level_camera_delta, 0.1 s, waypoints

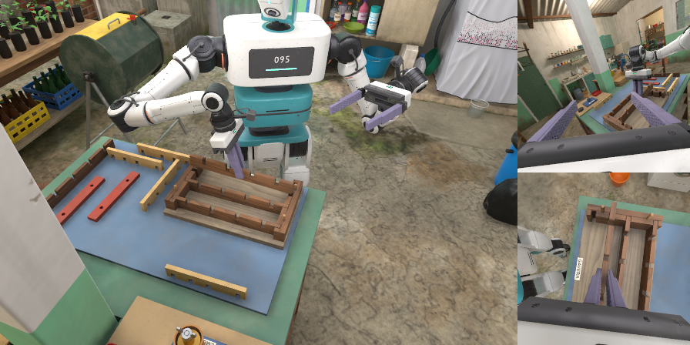R -40 729 783, 25 96 -9, -33 0 -95, 11. L 266 529 802, -82 14 -56, -53 19 83, 128. Base. Camera 1701, 1 68 73, 100 -2 0

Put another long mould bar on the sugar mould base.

R500514500500500500489 L501501500 B500500500
